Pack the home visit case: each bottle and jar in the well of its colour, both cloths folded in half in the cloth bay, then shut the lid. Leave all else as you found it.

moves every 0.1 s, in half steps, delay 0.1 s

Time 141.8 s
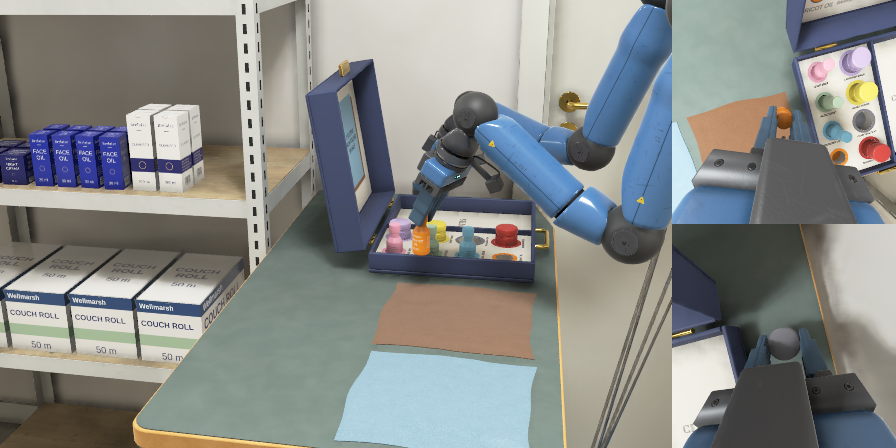C519 R551654754452587515529500596043e635614689 L541629622464589528563501578022e618618570

L584504509500518500500
L584504509500516500500
L584504511500516498500
L583504513500518498500
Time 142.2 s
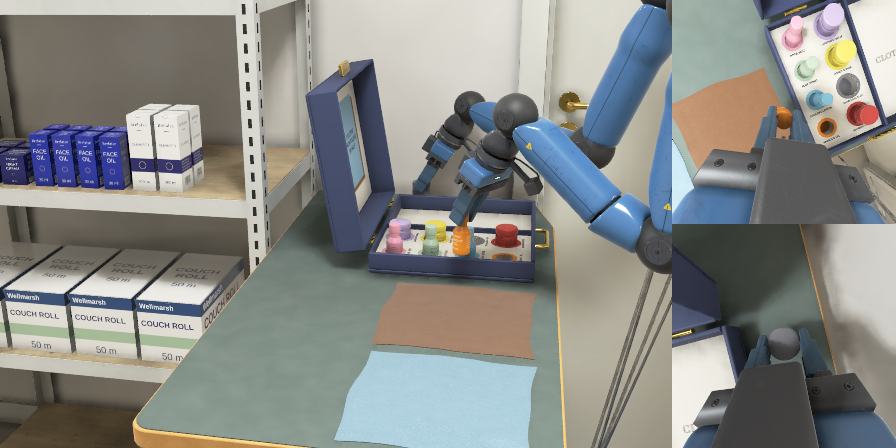C519 R551654754452587515529500596043e635614689 L560630624468589532572501569022e630620563

L574506521500516500500
L564506531500512500500
L550506544500508498500
L538506553
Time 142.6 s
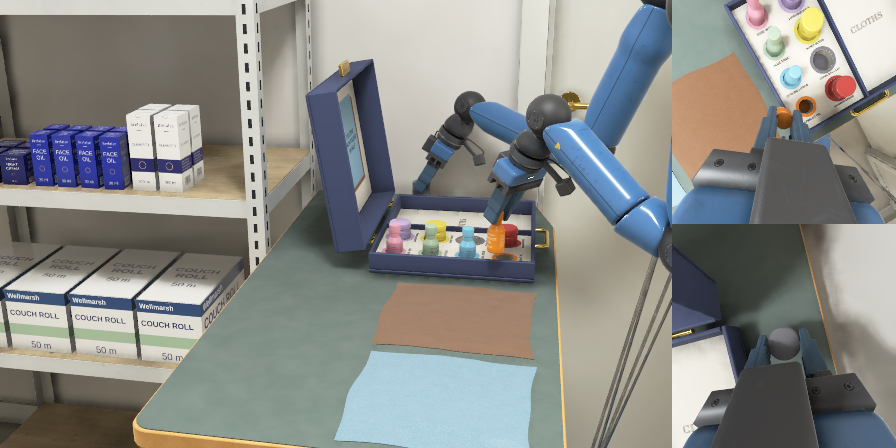C519 R551654754452587515529500596043e635614689 L576631629472589535579501561022e637620557

L526506556
L519508551502500500500
L513516534
L506520517
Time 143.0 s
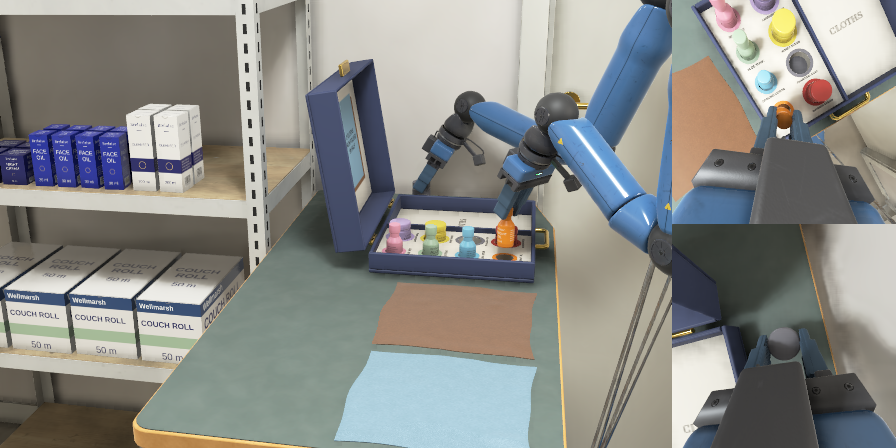C519 R551654754452587515529500596043e635614689 L581633640472589536580501560022e634620560

L501518506
L500514500
hold
hold
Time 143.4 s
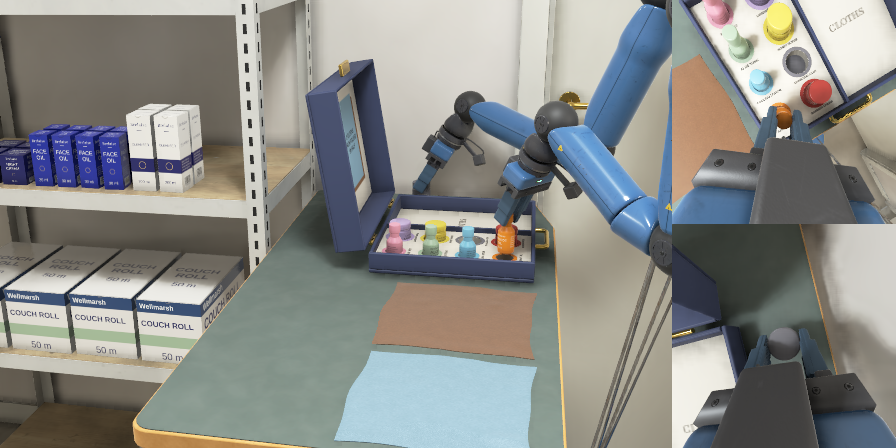C519 R551654754452587515529500596043e635614689 L582637642473589536580500560022e634620559

hold
L500502498
L500506498
L500510498
L500514498
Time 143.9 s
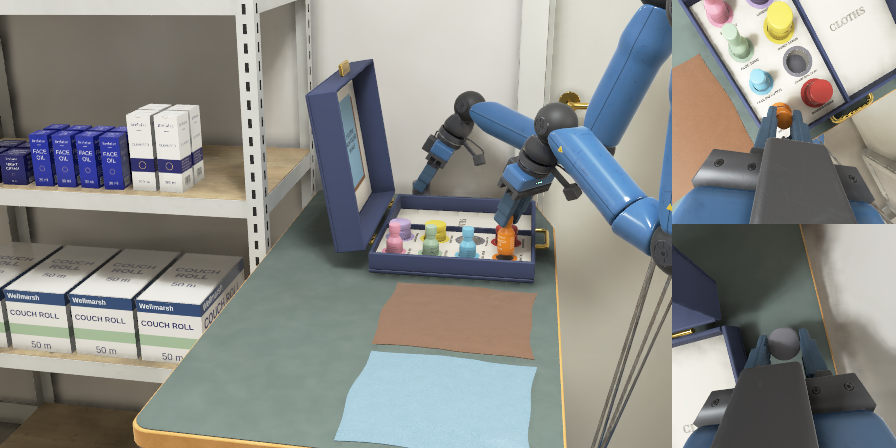C519 R551654754452587515529500596043e635614689 L582638641473589536580500560022e635620559

L500516498
L500516498
L500514500
L500514500
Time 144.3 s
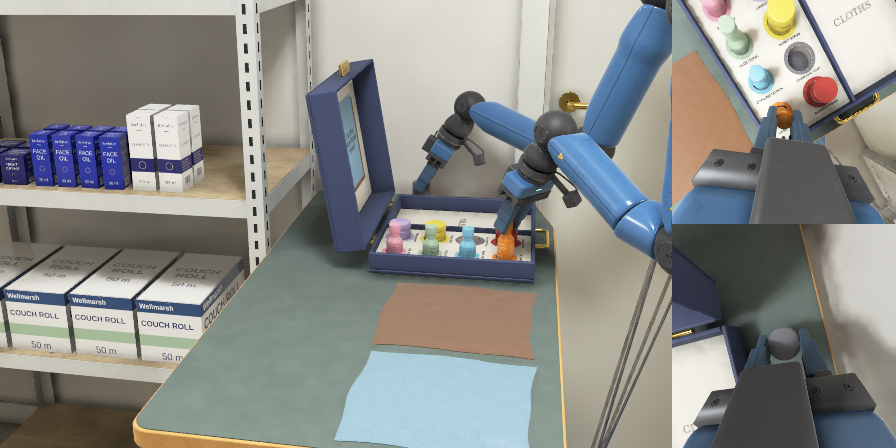C519 R551654754452587515529500596043e635614689 L581641641473589536580500560022e636620557

L500516500
L500516500
L500510500
L500506500
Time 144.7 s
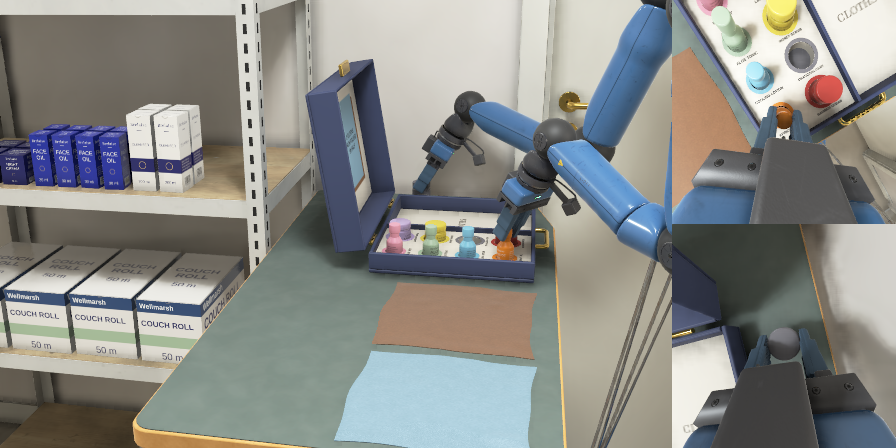C519 R551654754452587515529500596043e635614689 L581645641473589536580500560022e636620556

hold
hold
L500504500500500500518
hold
hold
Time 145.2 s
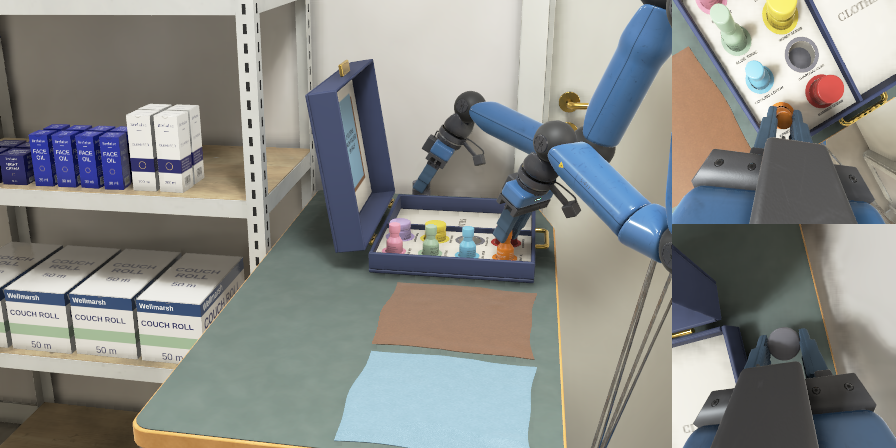C519 R551654754452587515529500596043e635614689 L581645641472589536580500560022e636620555

hold
hold
L500498500
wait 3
R500494500 L502496498
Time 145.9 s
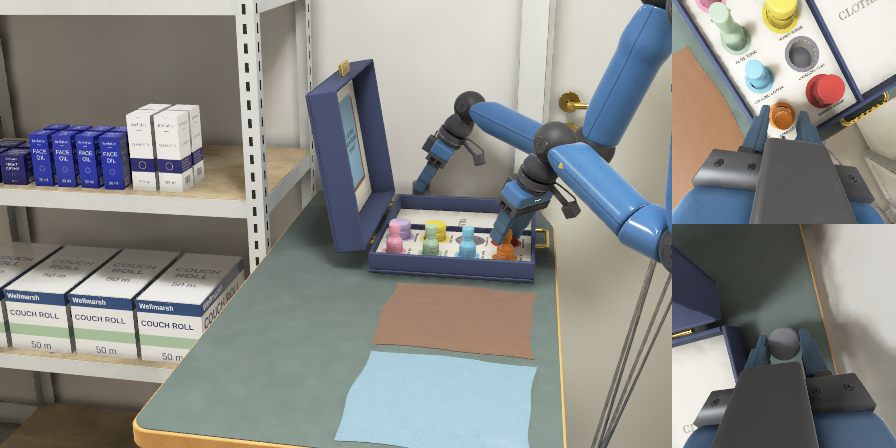C519 R551654754452587515529500596043e635614689 L581646641473589536580500560040e636620555

R500488500 L502492498
R500476500 L503484495
R500466500 L507476492
R500454500 L508470490
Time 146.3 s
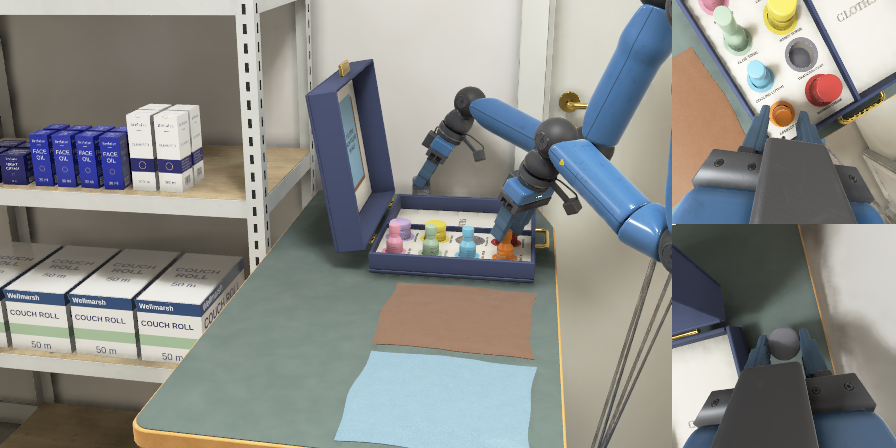C519 R551650754452587515529500596043e634614689 L582643640472589536580500560040e637620555

R502448498 L508466490
R506450489 L503466485
R510454479500498500500 L496470480498498500500
R515464466500494500500 L486480472498492498500
